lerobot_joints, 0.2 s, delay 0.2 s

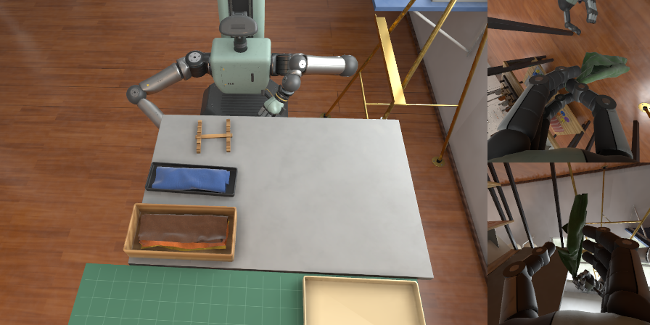R joints 80 63 -110 116 10 27 -21, 497 -41 366, 17 98 -9, -99 17 1, 40, tips 0 -30 145, 23 28 146, 0 28 147, -23 28 147. L joints 131 52 -88 114 -71 30 117, 501 118 607, 33 -50 -80, -51 62 -60, 0, tips 0 5 144, 23 8 143, 0 -9 150, -23 7 143. Torso joints 55. Base. Camera 1513 134 1870, -54 -6 -84, -5 100 -4
{"right_j1.pos": 79.7, "right_j2.pos": 62.6, "right_j3.pos": -109.7, "right_j4.pos": 115.8, "right_j5.pos": 10.2, "right_j6.pos": 26.7, "right_j7.pos": -20.9, "right_grip.pos": 32, "right_thumb_x.pos": 0.0, "right_thumb_y.pos": -29.8, "right_thumb_z.pos": 144.5, "right_index_x.pos": 23.0, "right_index_y.pos": 28.1, "right_index_z.pos": 146.3, "right_middle_x.pos": 0.0, "right_middle_y.pos": 28.2, "right_middle_z.pos": 146.7, "right_ring_x.pos": -23.0, "right_ring_y.pos": 28.0, "right_ring_z.pos": 146.6, "left_j1.pos": 131.2, "left_j2.pos": 52.2, "left_j3.pos": -88.1, "left_j4.pos": 113.6, "left_j5.pos": -70.9, "left_j6.pos": 29.8, "left_j7.pos": 116.8, "left_grip.pos": 0, "left_thumb_x.pos": 0.0, "left_thumb_y.pos": 4.6, "left_thumb_z.pos": 143.6, "left_index_x.pos": 23.0, "left_index_y.pos": 7.6, "left_index_z.pos": 142.8, "left_middle_x.pos": 0.0, "left_middle_y.pos": -8.9, "left_middle_z.pos": 149.5, "left_ring_x.pos": -23.0, "left_ring_y.pos": 6.8, "left_ring_z.pos": 143.0, "t1.pos": 54.7, "forward.pos": 0.0, "left.pos": 0.0, "turn_left.pos": 0.0}

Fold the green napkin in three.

{"right_j1.pos": 80.5, "right_j2.pos": 62.3, "right_j3.pos": -111.0, "right_j4.pos": 115.6, "right_j5.pos": 10.9, "right_j6.pos": 26.7, "right_j7.pos": -20.7, "right_grip.pos": 32, "right_thumb_x.pos": 0.0, "right_thumb_y.pos": -30.4, "right_thumb_z.pos": 144.5, "right_index_x.pos": 23.0, "right_index_y.pos": 27.9, "right_index_z.pos": 146.4, "right_middle_x.pos": 0.0, "right_middle_y.pos": 28.5, "right_middle_z.pos": 146.7, "right_ring_x.pos": -23.0, "right_ring_y.pos": 27.9, "right_ring_z.pos": 146.7, "left_j1.pos": 131.5, "left_j2.pos": 52.3, "left_j3.pos": -88.5, "left_j4.pos": 113.9, "left_j5.pos": -70.6, "left_j6.pos": 29.8, "left_j7.pos": 117.0, "left_grip.pos": 0, "left_thumb_x.pos": 0.0, "left_thumb_y.pos": -8.3, "left_thumb_z.pos": 137.1, "left_index_x.pos": 23.0, "left_index_y.pos": 7.9, "left_index_z.pos": 142.6, "left_middle_x.pos": 0.0, "left_middle_y.pos": 7.7, "left_middle_z.pos": 142.5, "left_ring_x.pos": -23.0, "left_ring_y.pos": 7.1, "left_ring_z.pos": 142.8, "t1.pos": 58.8, "forward.pos": 0.1, "left.pos": 0.2, "turn_left.pos": 0.0}
